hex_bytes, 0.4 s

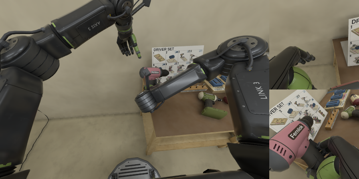R 81 372 389, -29 55 78, 95 12 28, 16, tips 17 28 123, 23 64 125, 5 54 124, -12 54 121, -26 59 109. L 0 214 471, 38 92 -7, 40 -22 -89, 92, tips 15 8 124, 21 -96 127, 4 -102 125, -12 -102 122, -28 -101 104. Base. Camera 540, 0 71 70, 100 0 0

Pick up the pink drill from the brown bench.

9765B79888A8ADC75FFC98008008008008008008008008008008008008008008007F67FC7FB8008008000B8800800800800800800800800800800800800800800800800800800
